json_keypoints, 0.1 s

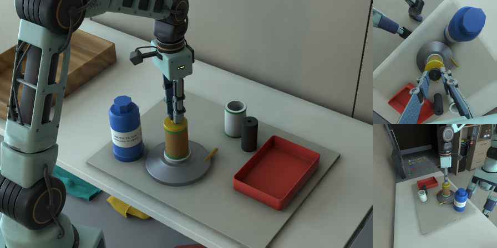R 462 -152 189, -1 0 -100, 73 68 0, 29. Base. Camera -664 -538 1116, 74 23 -63, 27 -96 -4
{"arm": {"points": [462.7, -152.5, 309.3, 444.3, -168.9, 189.4, 479.7, -135.7, 189.2]}, "base": [0.0, 0.0, 0.000]}

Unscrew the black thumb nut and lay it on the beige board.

{"arm": {"points": [462.1, -153.6, 310.3, 454.8, -160.5, 190.3, 467.3, -144.5, 190.3]}, "base": [-0.1, 0.1, 0.000]}
